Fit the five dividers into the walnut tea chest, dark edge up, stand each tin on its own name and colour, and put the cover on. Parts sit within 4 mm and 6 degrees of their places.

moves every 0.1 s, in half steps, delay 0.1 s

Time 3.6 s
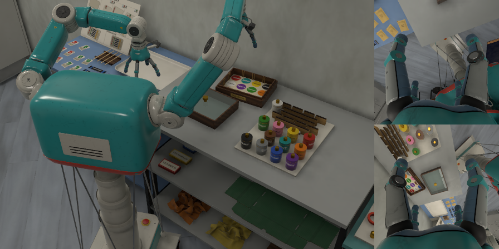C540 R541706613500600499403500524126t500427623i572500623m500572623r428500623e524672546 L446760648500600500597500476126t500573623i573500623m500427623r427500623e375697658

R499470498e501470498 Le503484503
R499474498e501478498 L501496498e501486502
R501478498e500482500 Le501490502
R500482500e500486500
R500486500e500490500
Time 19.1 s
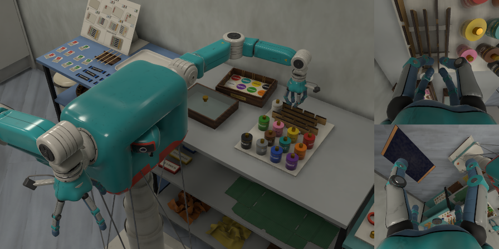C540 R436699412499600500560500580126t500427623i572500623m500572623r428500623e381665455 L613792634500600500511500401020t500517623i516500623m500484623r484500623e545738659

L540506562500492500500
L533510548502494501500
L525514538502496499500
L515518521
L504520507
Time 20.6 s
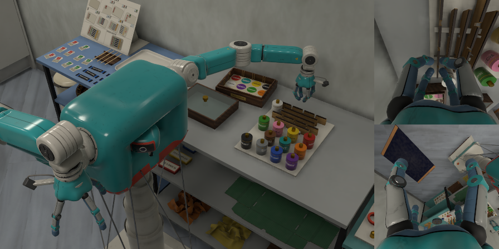C540 R436699412499600500560500580126t500427623i572500623m500572623r428500623e381665455 L624798645500600500516500401020t500517623i516500623m500484623r484500623e552743650

L504544491
L501542498500502500500
L500538500500502500500
L500530500t500495500i497500501m500504501r503500501
L498522499i496500501r504500501
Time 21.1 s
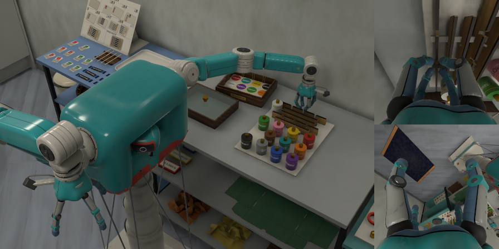C540 R436699412499600500560500580126t500427623i572500623m500572623r428500623e381665455 L625809643500600501514501401020t500516623i516500623m500484623r484500623e553749647

L499514502t500494500i495500500m500505500r505500500
L500506500t500494500i494500500m500507500r506500500
L500502500t500496500i494500500r506500500
Lt500500499i499500499m500501499r506500499
Lt500488493i484500490m500518489r516500490
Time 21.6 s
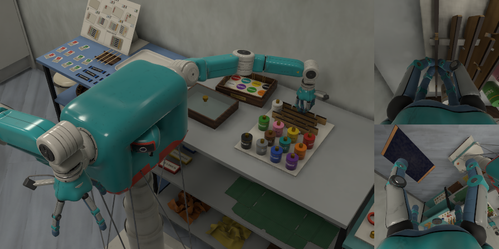C540 R436699412499600500560500580126t500427623i572500623m500572623r428500623e381665455 L625812643500600501514501401008t500510624i511500625m500489625r489500624e553750647

Lt500478485i470500477m500531476r528500477
Lt500472478i463500465m500538464r536500465
L498494499i464500466
L498484499
L499470502
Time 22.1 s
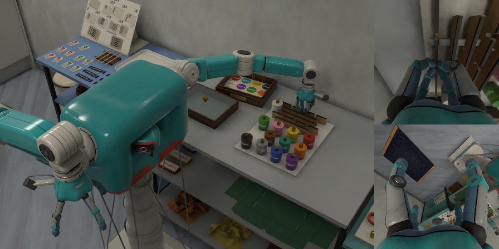C540 R436699412499600500560500580126t500427623i572500623m500572623r428500623e381665455 L625812642500600501514501401003t500507622i509500622m500491623r492500623e553749647

L499454502
L499440502
L491428510
L482424522e479464532
L461442546500498500500
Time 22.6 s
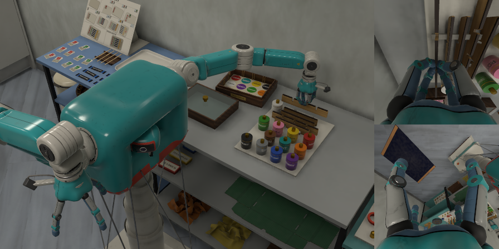C540 R436699412499600500560500580126t500427623i572500623m500572623r428500623e381665455 L624798644500600501514501401003t500507622i509500622m500491623r492500623e551741652

L444464566500496500500
L435480576500496500500e436476564
L432488578500496500500e435496558
L429496581499494502500e428504554
L431498581e428504547
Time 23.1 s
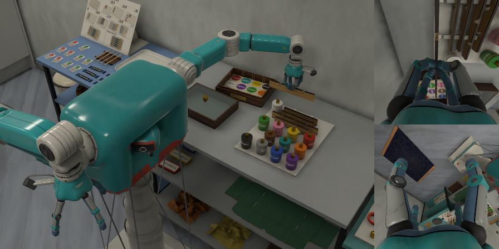C540 R436699412499600500560500580126t500427623i572500623m500572623r428500623e381665455 L610791659501600501516501401003t500507622i509500622m500491623r492500623e538736665

L429498583502496501500
L428498585502494501500
L428496585
L429498583500496500500e437518527
L432502579500496500500e439520521
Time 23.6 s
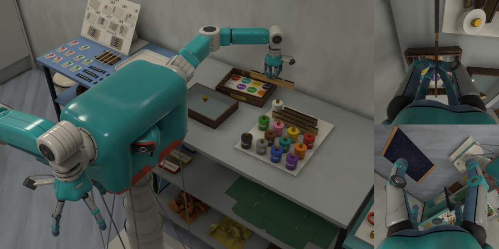C540 R436699412499600500560500580126t500427623i572500623m500572623r428500623e381665455 L589791683500600501521501402003t500507622i509500622m500491623r492500623e515738678

L435506576500496500500e446514517
L441508569502496501500t500475480
L447512561500496500500
L461520546
L473528532499498502500
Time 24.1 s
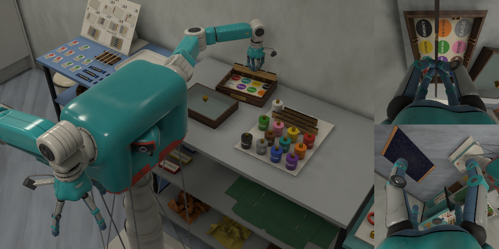C540 R436699412499600500560500580126t500427623i572500623m500572623r428500623e381665455 L573793702501600501524501403003t500507622i509500622m500491623r492500623e502741681

L485530519
L495526505502500501500
L500514500
hold
hold
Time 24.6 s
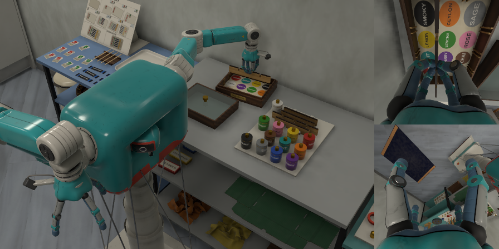C540 R436699412499600500560500580126t500427623i572500623m500572623r428500623e381665455 L570800705500600502525502403003t500507622i509500622m500491623r492500623e501743681

hold
hold
L498500499
L498504499
L498508499499498502500
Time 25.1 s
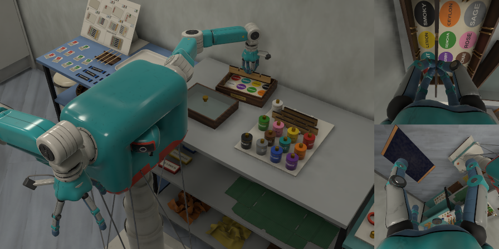C540 R436699412499600500560500580126t500427623i572500623m500572623r428500623e381665455 L570800705500600502525502403003t500507622i509500622m500491623r492500623e501743681

L501510498
L501510498
L498510499
L498510501
L500510500
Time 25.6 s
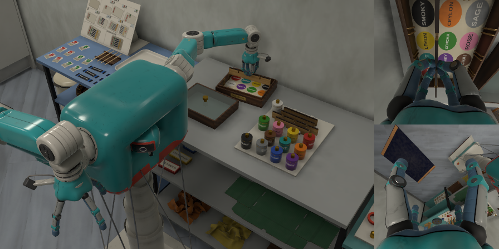C540 R436699412499600500560500580126t500427623i572500623m500572623r428500623e381665455 L570803704499600502525502403003t500508622i509500622m500491623r492500623e502744680

L500494500
L498490501
hold
hold
hold
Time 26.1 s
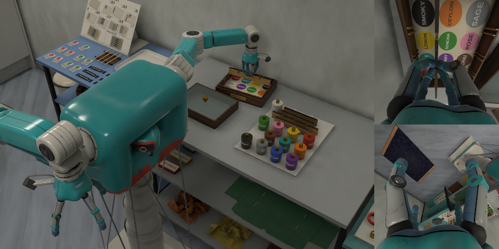C540 R436699412499600500560500580126t500427623i572500623m500572623r428500623e381665455 L570803705499600502526502403003t500508622i509500622m500491623r492500623e502744680

Lt500475481m501537465r535500465
L500494500498500499500
L500488500
L500484500
hold
hold
